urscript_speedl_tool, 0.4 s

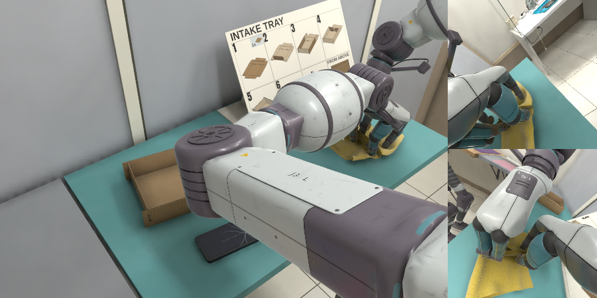R 359 688 873, 6 99 -8, -84 1 -54, 1, tips 22 43 154, 24 74 156, 9 54 93. L 403 688 818, -4 100 9, -84 1 -54, 17, tips 21 -33 154, 22 -86 156, 9 -55 92. Base. Camera 710, 0 65 76, 100 1 0

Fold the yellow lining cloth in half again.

speedl(in_tool([0.000, 0.000, 0.000, 0.00, 0.00, 0.00]), a=5) # right
rq_move(255) # right
set_thumb([0.000, 0.008, -0.001]) # right
set_index([0.002, -0.015, -0.002]) # right
set_middle([0.000, 0.000, 0.000]) # right
speedl(in_tool([0.000, 0.000, 0.000, 0.00, 0.00, 0.00]), a=5) # left
rq_move(255) # left
set_thumb([0.001, -0.009, 0.000]) # left
set_index([0.000, 0.012, 0.000]) # left
set_middle([0.000, 0.000, 0.000]) # left
set_base([0.000, 0.000, 0.000])
